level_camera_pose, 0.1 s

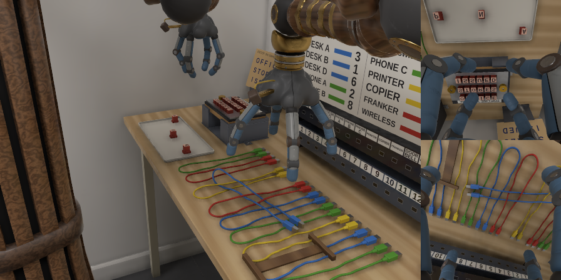R 156 371 763, 0 100 0, -2 0 100, 195, tips 0 -110 179, 110 0 179, 0 110 179, -110 0 179. L -39 325 1274, 1 100 1, -92 1 39, 72, tips 0 46 179, 46 0 179, 0 -45 179, -45 0 179. Camera 550, 0 42 91, 100 0 0
R539593441500600500498500600195t500500500i500500500m500500500r500500500 L490581568501600501408501539072t500500500i500500500m500500500r500500500

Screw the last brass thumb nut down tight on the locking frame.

L489581567500600500408500538104t500517500i518500500m500482500r482500500
